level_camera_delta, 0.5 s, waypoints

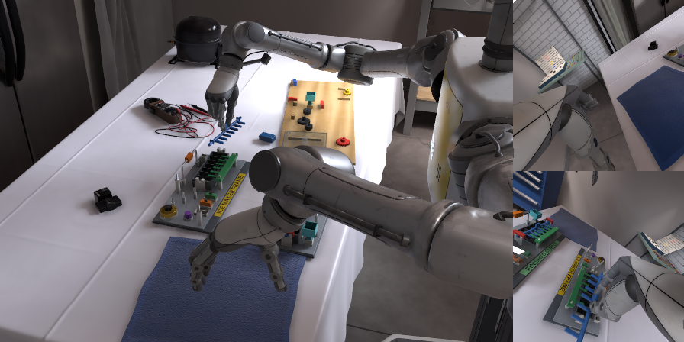R -90 740 1382, 0 100 -3, -46 -3 -88, 3, tips 16 38 134, 17 66 135, 7 48 68, -11 47 60. L -28 619 660, 0 100 0, 99 0 -15, 104, tips 9 10 133, 25 -112 135, 6 -113 135, -11 -113 131. Base. Camera 875, 0 54 84, 100 1 0

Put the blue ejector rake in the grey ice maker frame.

R461539438499480501497t502518494i503482493m500500500r500499500 L500500499500500500500 B500500500
